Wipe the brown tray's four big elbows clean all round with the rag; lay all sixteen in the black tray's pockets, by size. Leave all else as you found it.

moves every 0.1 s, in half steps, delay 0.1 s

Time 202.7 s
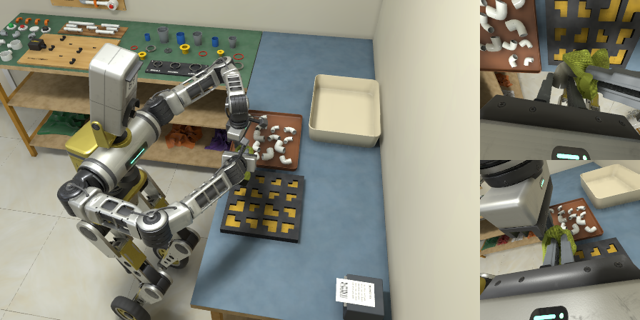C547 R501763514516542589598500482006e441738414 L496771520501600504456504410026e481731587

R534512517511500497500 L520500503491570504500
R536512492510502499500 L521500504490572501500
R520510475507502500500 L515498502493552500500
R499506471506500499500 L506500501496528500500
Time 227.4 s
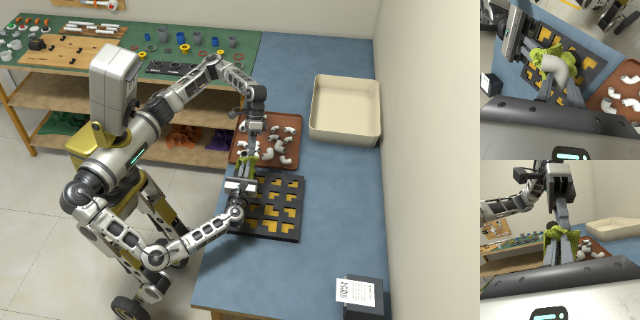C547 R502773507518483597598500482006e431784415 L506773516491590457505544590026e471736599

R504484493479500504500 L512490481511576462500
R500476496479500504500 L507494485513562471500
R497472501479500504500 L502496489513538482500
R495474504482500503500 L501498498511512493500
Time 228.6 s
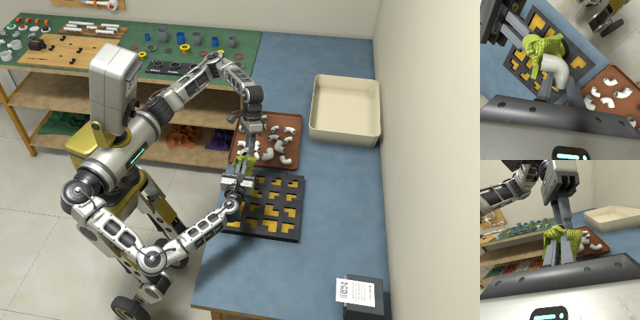C547 R499772506518495598598500482006e431778409 L503774519494594466452527584026e471734599

R494506513510500499500 L472502504496406537500
R493506515508498498500 L472498499500408538500
R488506512 L474496496503414537500
R480508509 L478496494505420534500
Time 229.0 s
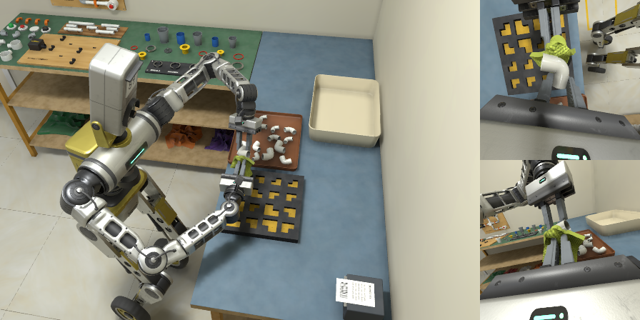C547 R497773509517490598598500483006e430782412 L497773520493592461406507534026e467737603

R473508509 L480496490507426530500e497488501
R471502508497500501500 L483496489508436526500
R476488504489500503500 L491494492511456516500
R487476499482500503500 L497498498515480507500
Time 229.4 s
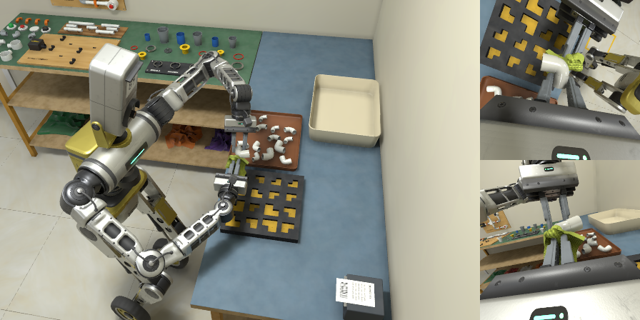C547 R492773510518493598598500482006e429781408 L494772518494593464401489489026e468734602

R497476498482500503500 L502500501515508495500
R509480496483500504500 L506500506512530488500
R519488495486500503500 L513500510509548485500
R525496494490500501500e517460503 L515502509506562483500
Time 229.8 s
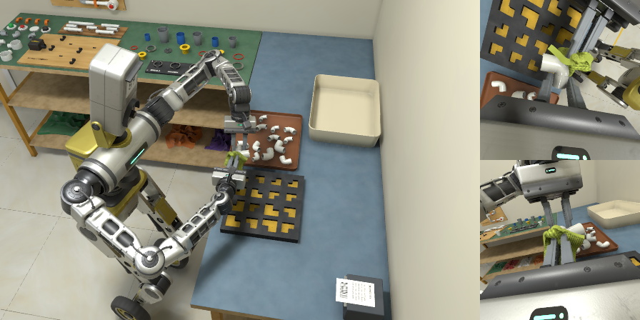C547 R493769509518506598598500482006e432769404 L495772519495596474400497506026e470731599

R520500494490500501500e513462501 L520502510505574480500
R512500496487500502500e510464499 L524500508506582478500
R502500497485500502500e506464494 L526498504508590479500
R497498493485500502500 L526498500508596479500
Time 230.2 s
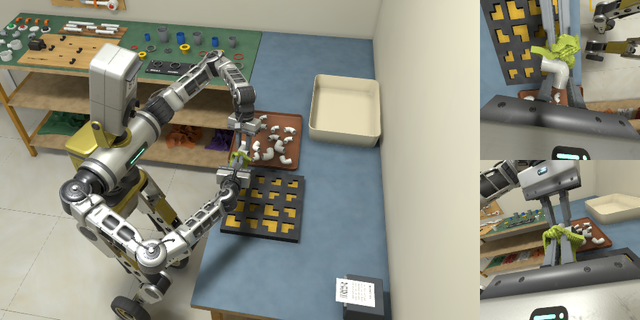C547 R496769508517515597598500483006e435761404 L500772521496598481421509561026e473730596

R503496492485500502500 L524498496509590482500
R509492494486500503500 L520496491508580486500
R517494499486500503500 L516496489509576489500e518480471
R520494503486500503500 L516496489511574490500
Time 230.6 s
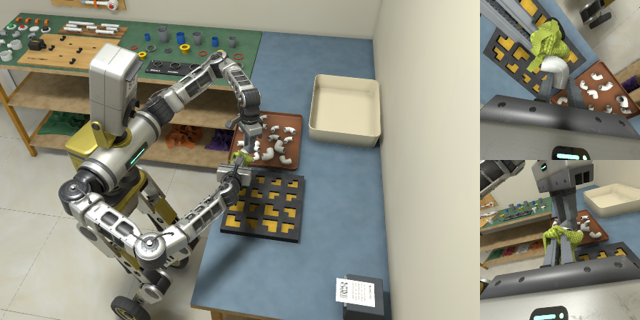C547 R497768507517526595598500483006e436753404 L505772519498599489473510596026e477727590

R520490505483500501500 L515496488512572491500
R515486507480502502500 L511496486515564495500
R506484506481502505500 L504496493515530498500
R497488505483500504500 L499496502514492497500
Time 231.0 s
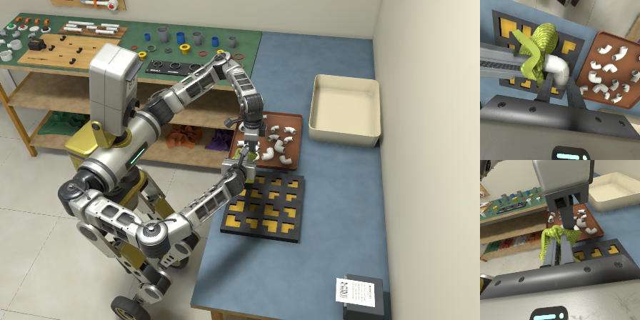C547 R500765508517538591598500482006e439742408 L507771517499600501514499599026e481724583

R498494503490500501500 L497498505507484497500
R499498502496500500500
L500500500500498500500
hold
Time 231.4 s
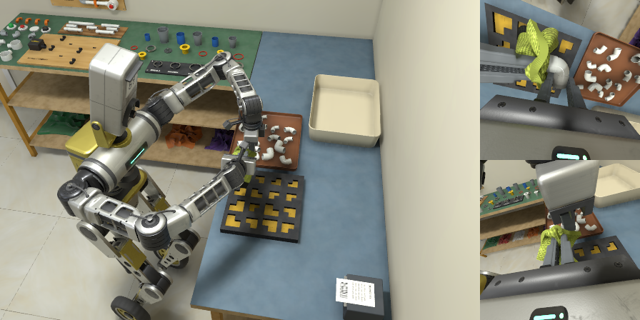C547 R500764508516543589598500482006e439738409 L507771517501600504507496600026e481723583

hold
hold
hold
hold
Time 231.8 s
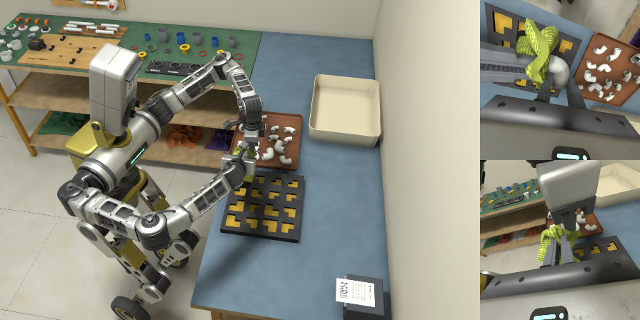C547 R500764508516543589598500482006e439738409 L507770517501600504507496600026e481723583

R498496518 L498500503500490500500
R497494536 L496500507500476500500
R492496547503500499500 L491500506496460500500
R483504551510498499500 L486500503491444499500e487498518
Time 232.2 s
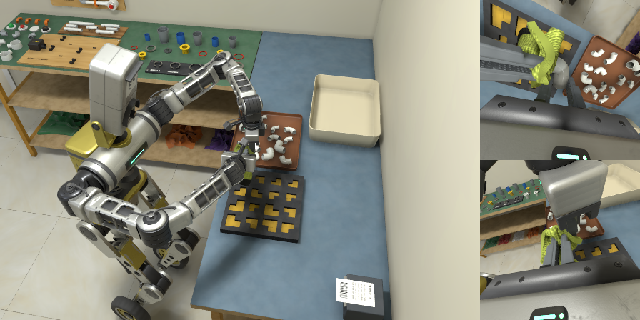C547 R499763513516543589598500482006e440737412 L506771519501600503490497599026e480724584

R471510532513498498500 L482500506493430500500e485498521
R465512504511500497500 L483500508492426502500e485502521
R474508481 L485500505493446503500
R492504471504500500500 L493500503494472501500
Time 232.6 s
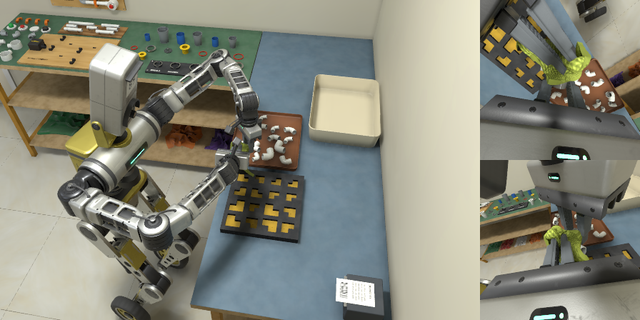C547 R493765516517536592598500482006e439741409 L502771520499600498446501584026e477724589

R509498466 L500500500497498501500
R516498463503500499500 L504502505498512499500
R510500461511500497500 L507512535500502500500
R500510465521500496500 L507524568500482500500
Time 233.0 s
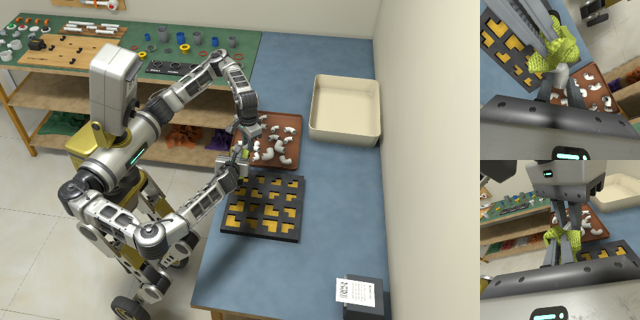C547 R495765508517531593598500482006e436747404 L503772523500600497445503584026e476726591

R501528491536498494500 L505536588501454503500
R505546519547498492500 L502542595503430502500
R509556531553500490500 L501546597503418502500
R508550529550502491500 L499546596503416502500
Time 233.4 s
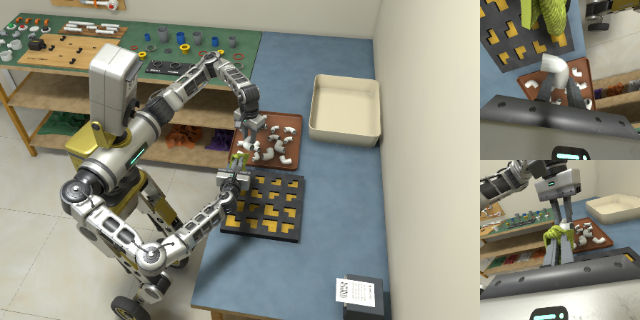C547 R496773510517500599599500483006e432776408 L504781543500600497414501551026e466738604

R506538520539502494500 L498544598503416502500
R504526512524502496500 L499544596502416501500
R501514506511500497500 L499544596502418501500
L499544596503418499500e438550525
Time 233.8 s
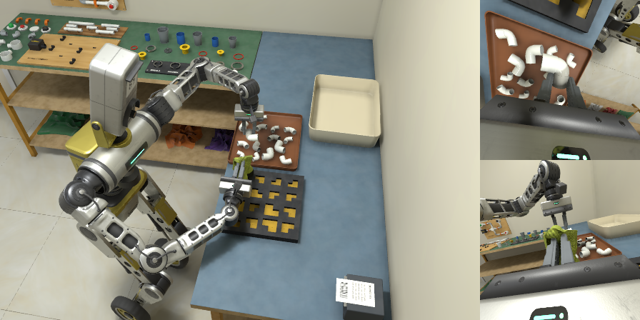C547 R497780513518479596598500482006e427792419 L504790564500600498400499490026e452749613

L501544594503416499500e445546517
L499548589502420501500e450542512
L498556567502442501500
L501562540503464499500
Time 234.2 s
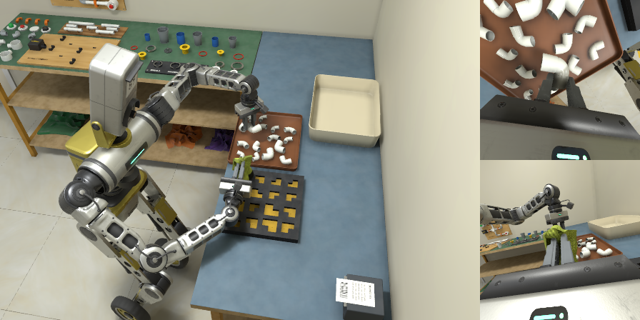C547 R497779513517479596598500482006e427792419 L504801582500600499420499439026e441758616

R500500500 L500558519503484499500
L500552504
L500542500
L500532500500500500500
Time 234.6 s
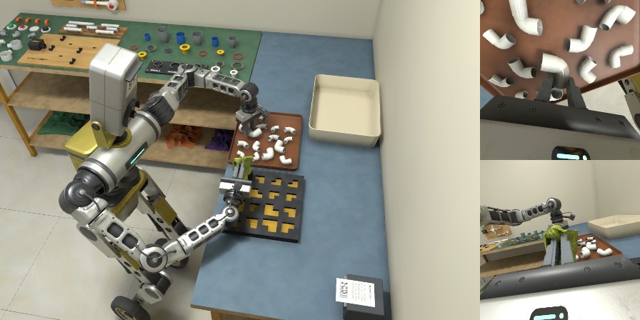C547 R497780513517479596598500482006e427792419 L504813585500600500425500434026e439758616

L500522500
L500514500500500500514
hold
hold
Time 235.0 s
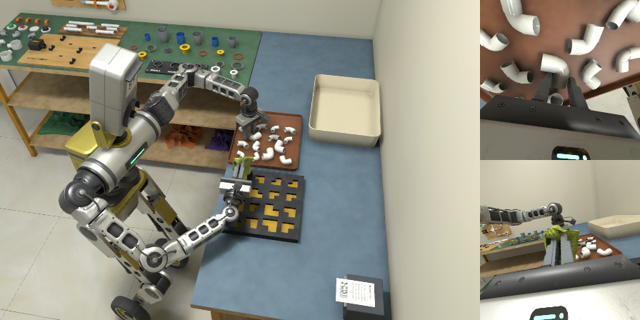C547 R497780513517479596598500482006e427792419 L504816585500600500425500434040e439758616

hold
hold
L500490500
L500476500
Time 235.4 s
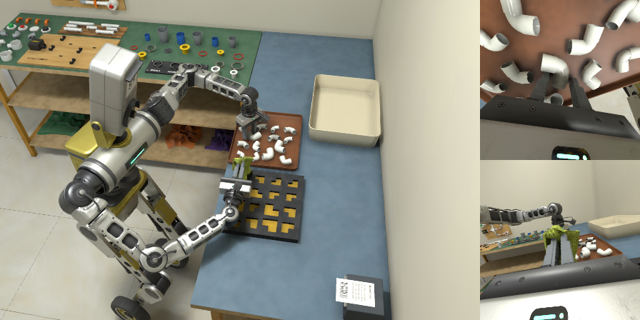C547 R497780513517479596598500482006e427792419 L504815585500600500425500434040e439758616

L501456498500506500500
L503444499500518500500
L508458498500544500500
L515482498500570500500e517496496
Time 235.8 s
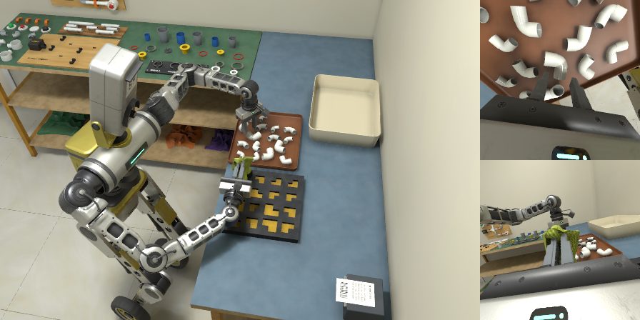C547 R497779513517479596598500482006e427792419 L505806584501600500416501446040e440757616

L517496499499580502500e517496496
L517500499500582500500e517492496
L517502499500584500500e517490496
L517500499500584500500
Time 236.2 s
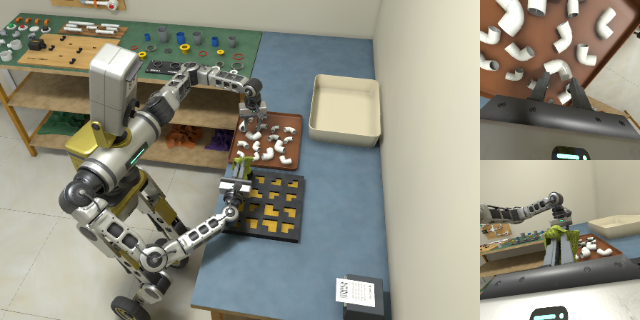C547 R497779513517479596598500482006e427792419 L508805584500600500400500504040e444755616

L517500499500584500500
L517500499500582500500
L517504499500578500500
L515508498500572500500
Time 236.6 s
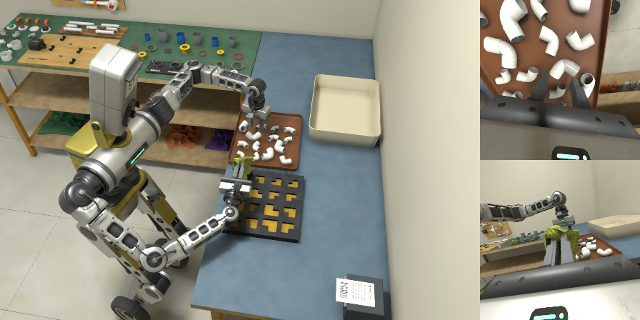C547 R497780513517479596598500482006e427792419 L512805584500600500420500560040e447752615

L509514501500548500500
L504514500500522500500
L500510500500508500500
L500504500
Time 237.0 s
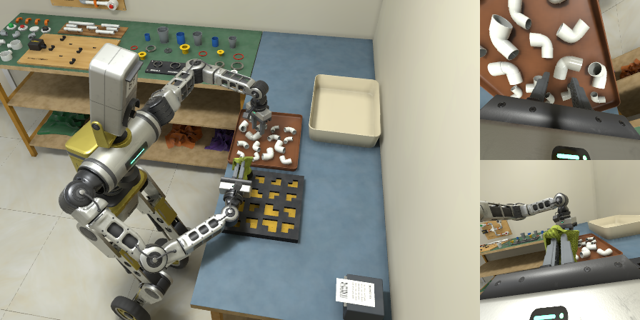C547 R497780513517479596598500482006e427792419 L514808584500600500437500577040e448751614

hold
hold
hold
L500512500
L499526502
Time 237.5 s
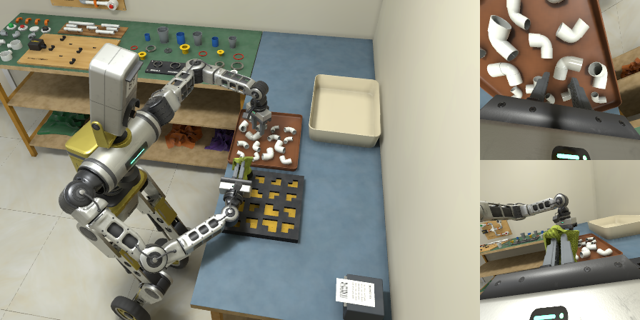C547 R497779513517479596598500482006e427792419 L514809584500600500437500577040e448751614

L499532502500498500500e498508499
L499530502
L500520500
L498512499
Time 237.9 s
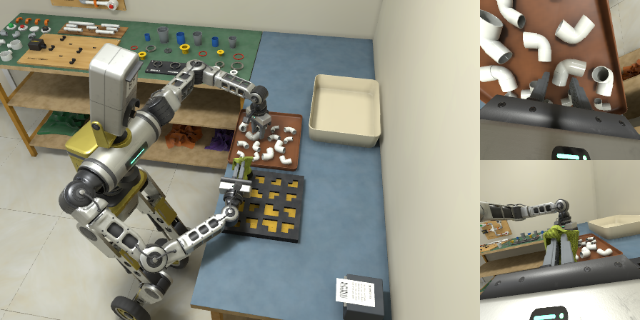C547 R497780513517479596598500482006e427792419 L513815584500600500436500577040e448752614

L500506500
L500502500500500500460
hold
hold
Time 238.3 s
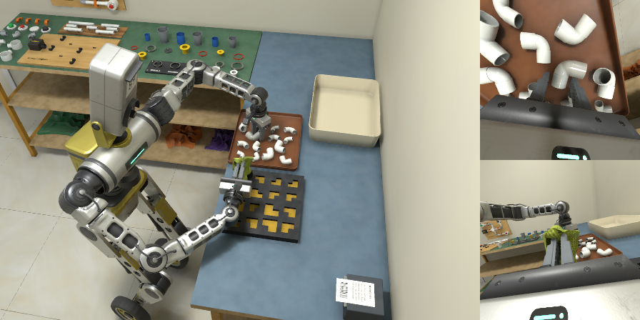C547 R497780513517479596598500482006e427792419 L513816584500600500436500577026e448752614

hold
R503500499
R511500497 L500490500
R521498496 L500474500
R528500496 L500450500
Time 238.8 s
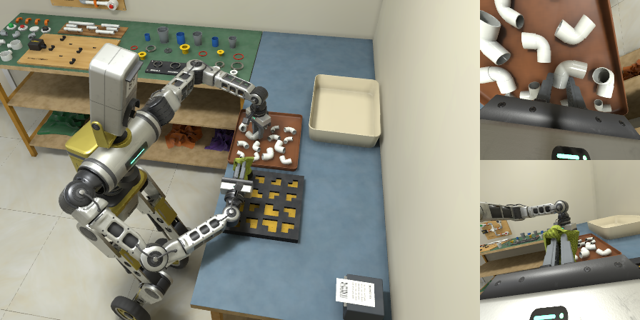C547 R499779512517479596598500482006e429791421 L513813584500600500436500577026e448752614

R526500495 L500432496498498499500
R515500498 L497422475492492502500
R506500499 L494420449485482505500
L490430417476470509500
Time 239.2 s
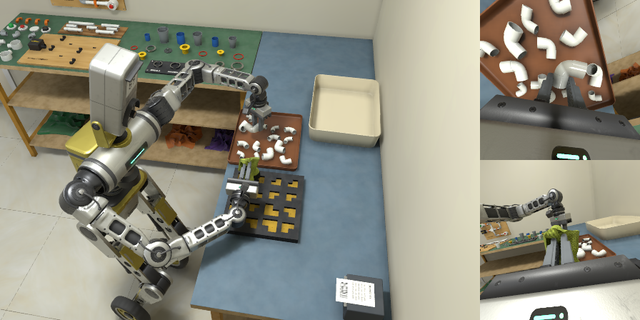C547 R503779512517479596598500482006e431789423 L513797579499600494431504572026e449751614

L487444391467460512500
L487450379462458516500
L487450379461458518500
L486450378463458522500
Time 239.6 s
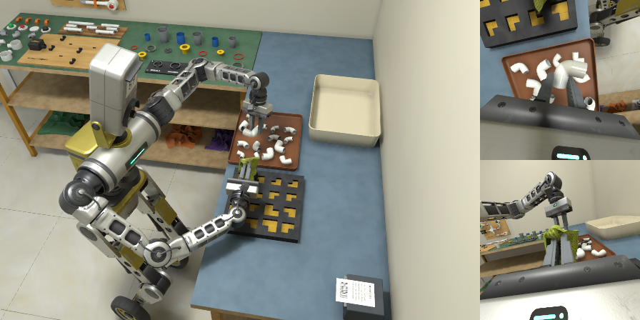C547 R503779512517479596598500482006e431789423 L510786554494594468412510546026e454747612

L486448378464458525500
L487450384464462527500
L488454394467466527500
L493466420476474520500
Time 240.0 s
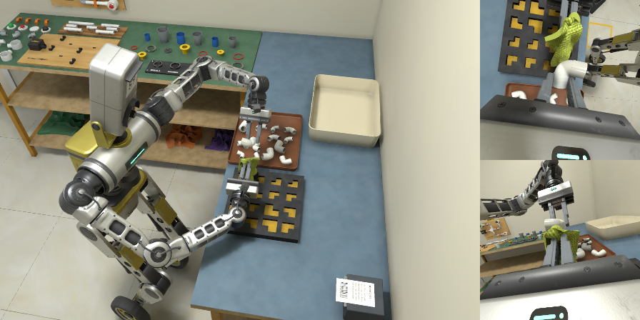C547 R503779512517479596598500482006e431789423 L507775530489582444402500518026e460744609

L497478449484484514500
L499488476491492506500
L500496493
hold
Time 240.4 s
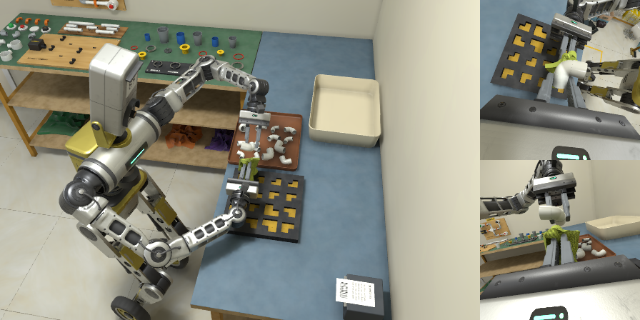C547 R503779512517479596598500482006e431789423 L506772523489577437401494511026e462743607

hold
hold
hold
L502502501
hold
